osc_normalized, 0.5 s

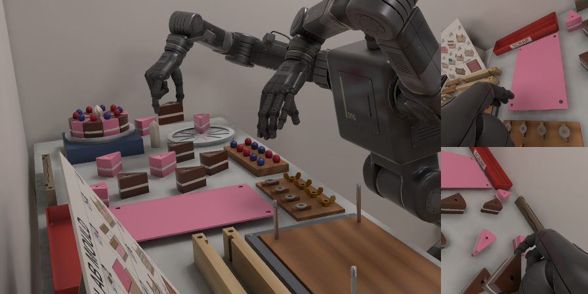R 514 -265 1013, 0 0 -100, 87 50 0, 43, tips 15 8 124, 14 87 126, 6 45 63, -10 43 56, -22 42 51. L 356 100 1014, 0 0 -100, -86 -50 0, 96, tips 15 12 123, 21 -106 124, 4 -106 125, -13 -107 122, -28 -104 102. Base. Camera 841 1257 1337, -28 -92 -28, -95 31 -7

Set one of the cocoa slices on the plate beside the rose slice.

[-0.449, -0.537, -0.004, -0.048, 0.073, 0.065, 0.42, 0.000, 0.000, 0.000, 0.000, 0.000, 0.000, 0.000, 0.000, 0.000, 0.000, 0.000, 0.000, 0.000, 0.000, 0.000, -0.002, -0.004, 0.001, 0.000, 0.000, 0.000, -1.00, 0.000, 0.000, 0.000, 0.000, 0.000, 0.000, 0.000, 0.000, 0.000, 0.000, 0.000, 0.000, 0.000, 0.000, 0.000, 0.000, 0.000, 0.000]
